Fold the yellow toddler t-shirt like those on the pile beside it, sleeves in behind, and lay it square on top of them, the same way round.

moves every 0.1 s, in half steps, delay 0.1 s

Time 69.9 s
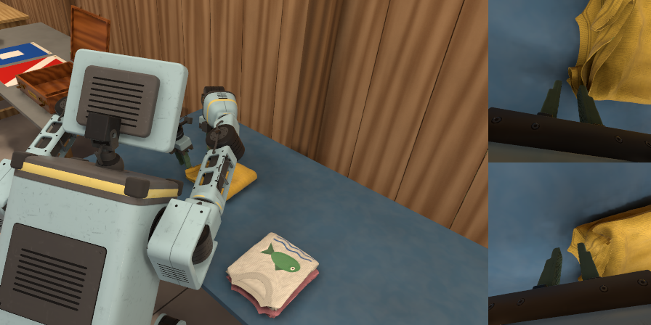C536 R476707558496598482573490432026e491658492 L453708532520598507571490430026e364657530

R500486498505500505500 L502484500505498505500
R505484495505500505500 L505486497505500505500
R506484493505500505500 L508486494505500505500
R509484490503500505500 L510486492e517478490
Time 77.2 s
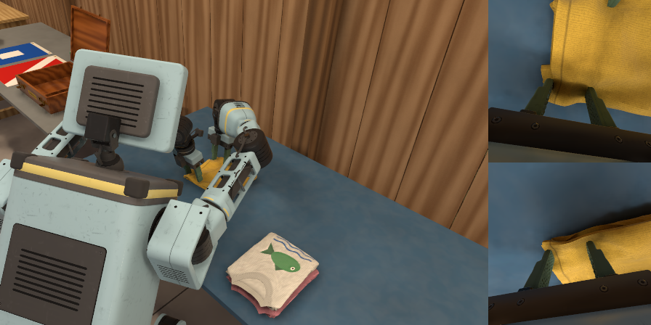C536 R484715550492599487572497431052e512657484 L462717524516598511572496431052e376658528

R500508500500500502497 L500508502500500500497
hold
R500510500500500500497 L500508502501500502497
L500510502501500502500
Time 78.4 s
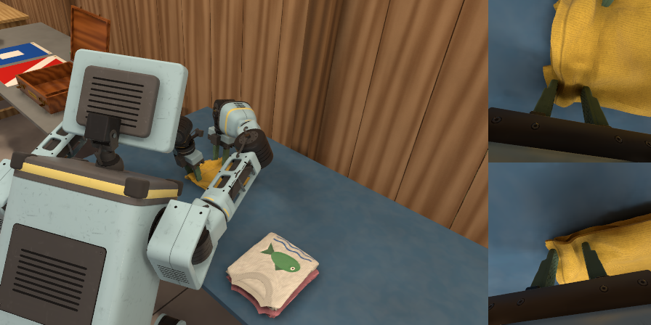C536 R484715549491599487572497430039e512657484 L462717524517598511572496431038e376659528

R500510500500500500497 L498508501500500502497
hold
R500510502500500502497 L499510504500500502497
L500510502
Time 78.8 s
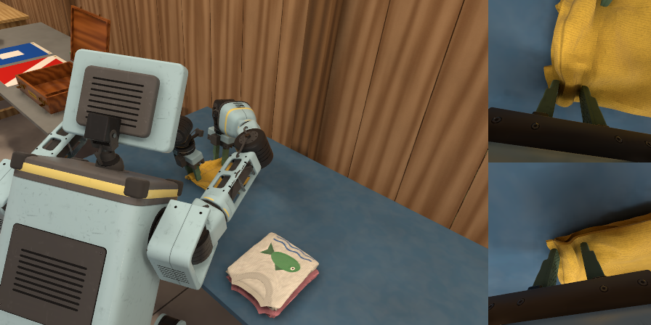C536 R484715549492599487572497431035e512656484 L462717524516598511572496431033e376659528

R500510502500500500497 L500510502501500502497
hold
R500510502500500502497 L498508501500500502497
hold
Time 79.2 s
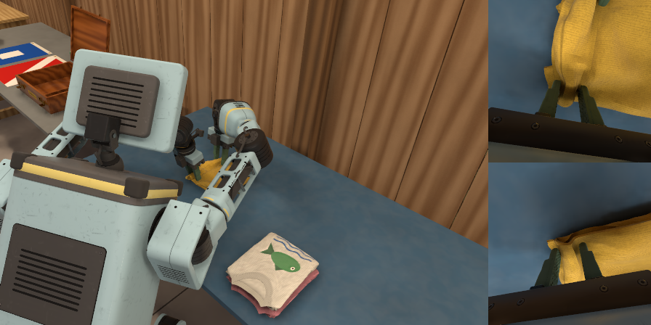C536 R484715549492599487572497431031e512657484 L462717524516598512572496431029e377658528

R500510500500500500497 L499510504500500502497
hold
R500508502500498500497 L498510501502500500497
hold
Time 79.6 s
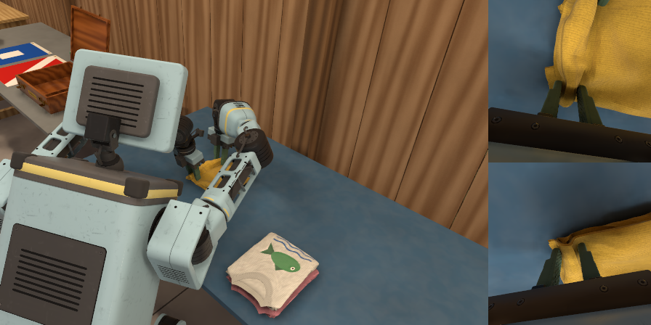C536 R484715549492599487572497430028e512656484 L462717524516598511572496431026e377659528

R500510502500500502497 L498510501500500502497
hold
L500510502500500502497
hold
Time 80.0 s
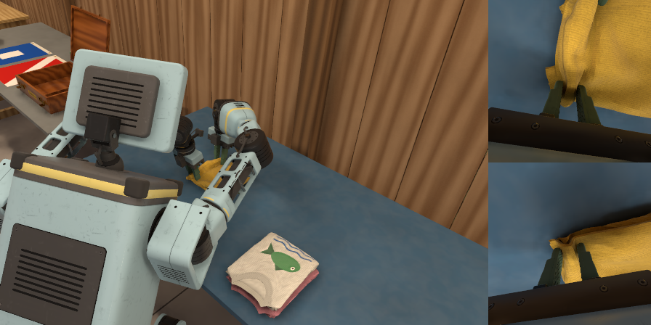C536 R484715549491599487572497431025e512657484 L462717524516598511572496431023e376659528

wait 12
R500508502500500500492 L498508501500500502492
hold
R500510502500500500492 L500510502501500502492
L500510502
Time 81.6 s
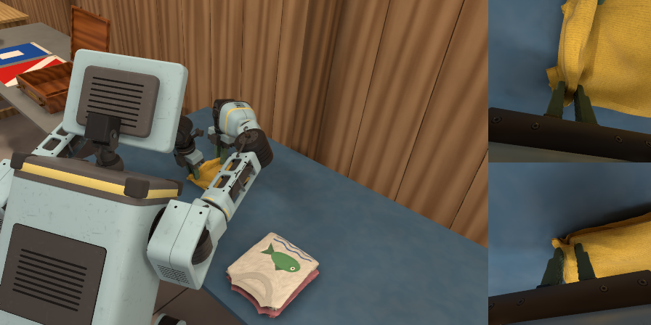C536 R484715550492599487572497431020e512657484 L462717524516598511572496431016e376659528

R500508502500500500493 L498508501500500502494
hold
hold
hold
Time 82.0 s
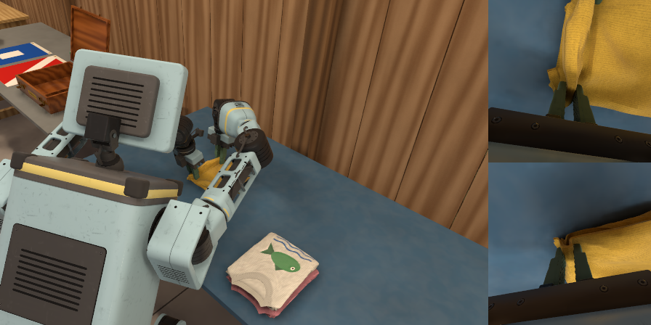C536 R484715550492599487572497430014e512657484 L462716524516598512572496431013e377658528

R500510500500498500494 L498510501500500502495
hold
R502504500 L500506502
R502498500 L500498500
R502490499500500502500 L500490498501500502500
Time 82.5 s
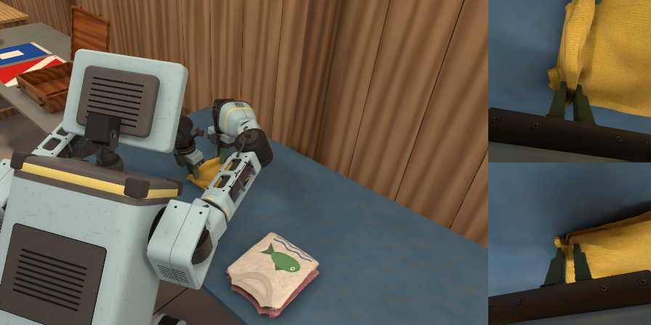C536 R484715550492599487572497431013e512656484 L462716524516598511572496431012e377658528

R505482497 L502482499
R505474497 L505476497
R505470497 L503470497
R505468497501500502500 L503468495501500502500
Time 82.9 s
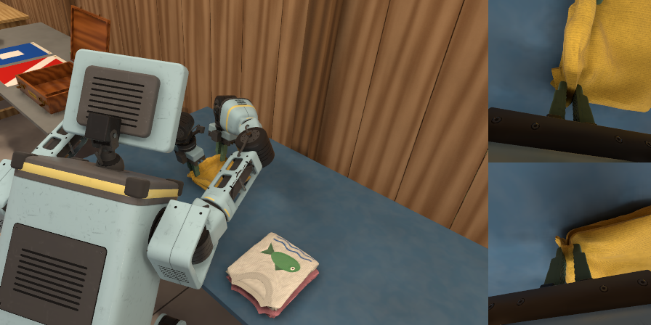C536 R485710549491599487572498431013e513655483 L463712524515598512572498431011e377657527

R505468495 L505468495
R505468495 L505468495
R503470497 L503468497502500500500
R502472499 L503472497
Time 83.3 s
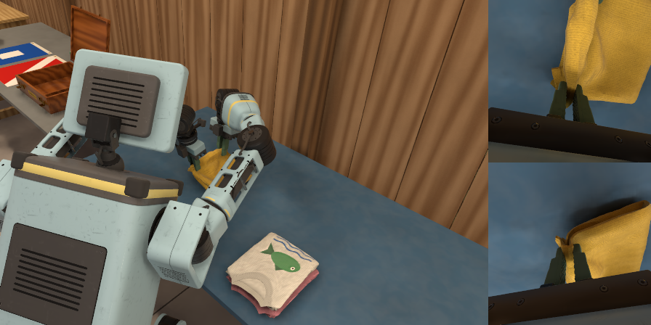C536 R486703548490599488572499431013e514652481 L464705523514598513572499431011e379653525

R505474497501500502500 L503474497
R505478497 L503478497500500502500e506482491
R504482499 L502482499
R502490500 L502490499
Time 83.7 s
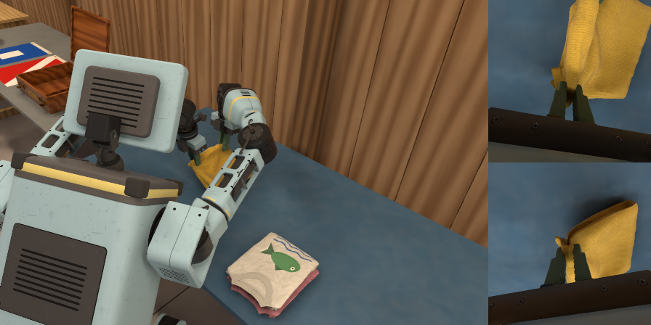C536 R487698547489599488572500431013e514650480 L464699522513598513572500431011e380650524

R500496500 L500496500
hold
hold
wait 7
R500494500 L500494498502502500500
